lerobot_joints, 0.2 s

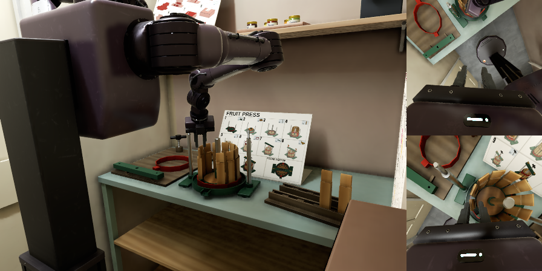R joints 89 17 -104 93 -57 -16 126, 523 44 192, 32 23 -92, 59 -80 0, 20. L joints 158 39 -115 128 -76 53 135, 333 139 479, 0 0 -100, -63 -78 0, 34. Torso joints 857. Base. Camera -394 -600 495, 80 55 -23, 55 -83 -5
{"right_j1.pos": 88.8, "right_j2.pos": 16.9, "right_j3.pos": -103.8, "right_j4.pos": 92.6, "right_j5.pos": -57.3, "right_j6.pos": -16.4, "right_j7.pos": 126.2, "right_grip.pos": 18, "left_j1.pos": 157.7, "left_j2.pos": 38.8, "left_j3.pos": -114.6, "left_j4.pos": 127.7, "left_j5.pos": -75.6, "left_j6.pos": 52.5, "left_j7.pos": 135.3, "left_grip.pos": 31, "t1.pos": 856.5, "forward.pos": 0.0, "left.pos": 0.0, "turn_left.pos": 0.0}

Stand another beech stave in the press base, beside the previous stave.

{"right_j1.pos": 92.2, "right_j2.pos": 25.3, "right_j3.pos": -104.9, "right_j4.pos": 100.0, "right_j5.pos": -56.7, "right_j6.pos": -14.0, "right_j7.pos": 123.7, "right_grip.pos": 18, "left_j1.pos": 158.1, "left_j2.pos": 38.4, "left_j3.pos": -114.5, "left_j4.pos": 127.2, "left_j5.pos": -75.9, "left_j6.pos": 53.1, "left_j7.pos": 134.9, "left_grip.pos": 31, "t1.pos": 853.0, "forward.pos": -0.1, "left.pos": -0.1, "turn_left.pos": 0.0}
